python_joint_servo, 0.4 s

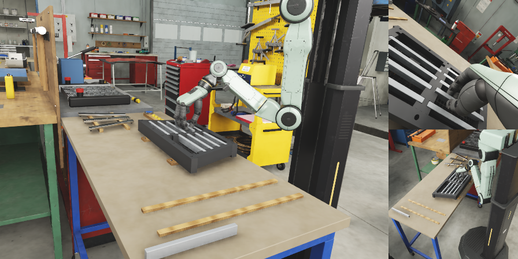R joints 30 -9 134 26 -92 -35, 445 -88 69, 5 0 -100, 97 23 5, 6, tips 19 42 149, 31 67 150, 7 69 150, -13 51 67. Torso joints 685. Base. Camera 698 1083 398, -22 -93 -28, -97 22 5
arm.servo_j([0.517, -0.165, 2.335, 0.446, -1.612, -0.604])
arm.gripper.move(0.006)
arm.move_thumb(0.019, 0.042, 0.149)
arm.move_index(0.031, 0.067, 0.150)
arm.move_middle(0.007, 0.069, 0.150)
arm.move_ring(-0.013, 0.051, 0.067)
torso.move(0.685)
base.move(0.000, 0.000, 0.000)

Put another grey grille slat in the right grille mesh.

arm.servo_j([0.519, -0.172, 2.329, 0.447, -1.600, -0.610])
arm.gripper.move(0.000)
arm.move_thumb(0.021, 0.052, 0.146)
arm.move_index(0.029, 0.061, 0.148)
arm.move_middle(0.008, 0.064, 0.147)
base.move(0.000, 0.000, 0.001)
